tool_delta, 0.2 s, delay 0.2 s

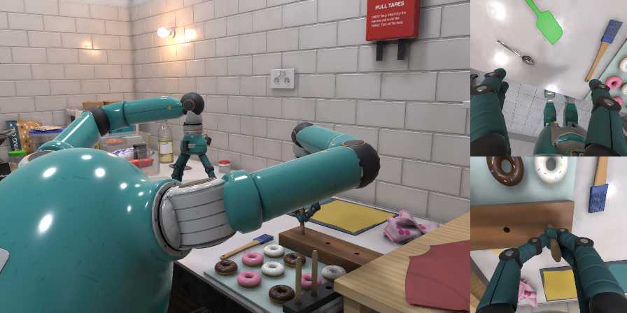R 188 385 1103, 1 100 8, -64 -6 77, 0, tips 0 -7 144, 12 2 145, -12 3 145. L -127 305 1203, 0 100 0, 82 0 -57, 126, tips 0 75 145, 12 -74 147, -12 -74 147. Base. Camera 1246, 0 19 98, 100 2 0

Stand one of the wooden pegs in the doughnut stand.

R500499503500500500541t500477502i500529501m500527502 L500500500 B500500500
